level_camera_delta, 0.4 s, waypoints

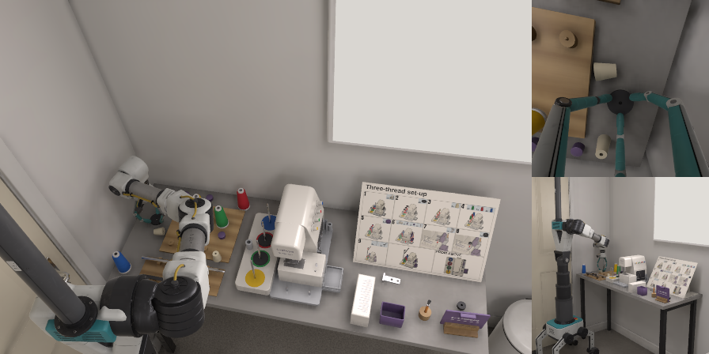R -563 1508 1075, 0 100 1, -83 -1 56, 39, tips 0 -25 198, 23 13 199, -23 13 199. Base. Camera 2281, -7 77 64, 100 9 0

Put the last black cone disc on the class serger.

R515480495500502500485t500511497i485491495m515491495 B500500500
